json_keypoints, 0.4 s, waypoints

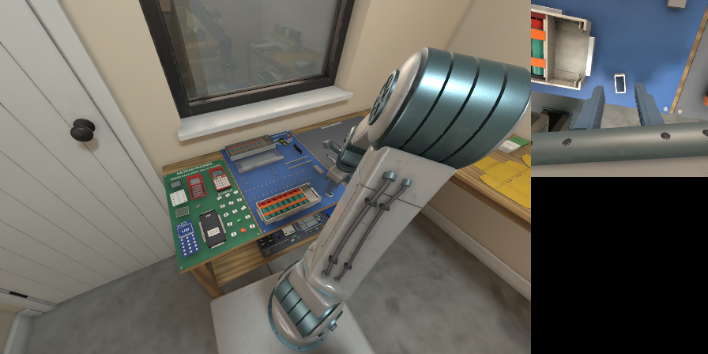R 338 -275 46, 12 4 -99, 34 -94 0, 36. Base. Camera -2 120 585, 64 -25 -72, -37 -93 0
{"arm": {"points": [323.8, -279.3, 165.3, 328.2, -248.6, 46.1, 347.1, -301.0, 46.3]}, "base": [0.0, 0.0, 0.000]}

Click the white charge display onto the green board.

{"arm": {"points": [324.5, -279.1, 161.1, 328.8, -248.4, 41.9, 347.5, -301.0, 42.1]}}
